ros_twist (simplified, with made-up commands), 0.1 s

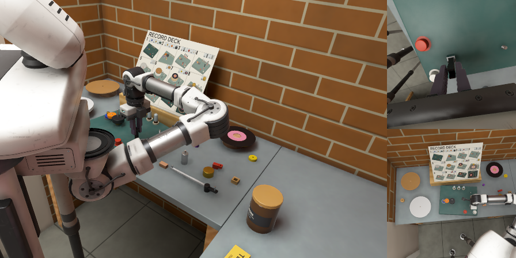R 370 362 115, 1 0 -100, 81 59 1, 17. Base. Camera 340 -595 719, 23 82 -52, 97 -22 8

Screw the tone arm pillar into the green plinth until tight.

twist: {linear: {x: 0.010, y: -0.005, z: 0.126}, angular: {x: 0.00, y: 0.00, z: 0.04}}
gripper: {position: 0.017}
cmd_vel: {linear: {x: 0.000, y: 0.000}, angular: {z: 0.00}}
